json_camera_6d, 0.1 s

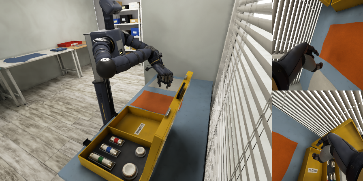R 168 -30 831, 0 93 36, 77 23 -60, 18, tips 15 24 124, 15 70 125, 7 44 74, -10 40 66, -22 39 59. L 245 -49 1067, 30 71 64, -53 -43 73, 18, tips 15 -24 124, 15 -70 126, 6 -44 74, -10 -41 66, -22 -39 60. Base. Camera 622, -7 -87 -48
{"right": {"position": [0.168, -0.030, 0.831], "rotation": [0.638, -0.272, 0.720, 0.770, 0.230, -0.595], "gripper": 0.018, "thumb": [0.015, 0.024, 0.124], "index": [0.015, 0.070, 0.125], "middle": [0.007, 0.044, 0.074], "ring": [-0.010, 0.040, 0.066], "little": [-0.022, 0.039, 0.059]}, "left": {"position": [0.245, -0.049, 1.067], "rotation": [-0.795, 0.556, -0.242, -0.526, -0.434, 0.731], "gripper": 0.018, "thumb": [0.015, -0.024, 0.124], "index": [0.015, -0.070, 0.126], "middle": [0.006, -0.044, 0.074], "ring": [-0.010, -0.041, 0.066], "little": [-0.022, -0.039, 0.060]}, "base": [0.000, 0.000, 0.000]}

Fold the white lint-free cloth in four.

{"right": {"position": [0.168, -0.030, 0.831], "rotation": [0.638, -0.273, 0.720, 0.770, 0.229, -0.596], "gripper": 0.018, "thumb": [0.015, 0.023, 0.124], "index": [0.015, 0.069, 0.125], "middle": [0.007, 0.044, 0.075], "ring": [-0.010, 0.040, 0.066], "little": [-0.021, 0.039, 0.059]}, "left": {"position": [0.245, -0.049, 1.067], "rotation": [-0.795, 0.557, -0.242, -0.526, -0.434, 0.731], "gripper": 0.017, "thumb": [0.015, -0.024, 0.124], "index": [0.015, -0.070, 0.126], "middle": [0.006, -0.044, 0.074], "ring": [-0.010, -0.041, 0.066], "little": [-0.021, -0.039, 0.060]}, "base": [-0.001, 0.000, 0.096]}
